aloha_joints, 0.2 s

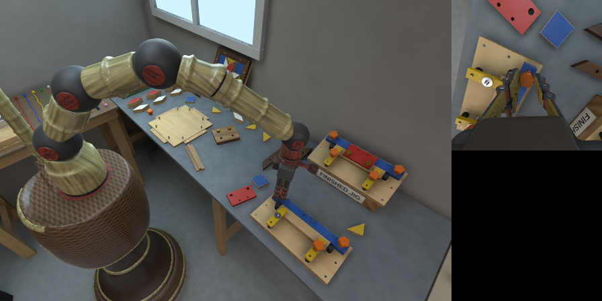R joints 49 38 24 64 0 52 -162, 508 -538 75, 0 0 -100, 92 39 0, 29. Torso joints 249. Base. Camera -10 -743 820, 51 48 -71, 68 -74 -1
[0.848, 0.667, 0.424, 1.123, 0.003, 0.915, -2.824, 0.22, 0.249, 0.000, 0.000, 0.000]

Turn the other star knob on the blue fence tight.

[0.848, 0.667, 0.423, 1.123, 0.001, 0.918, -2.526, 0.14, 0.249, 0.000, 0.000, 0.000]
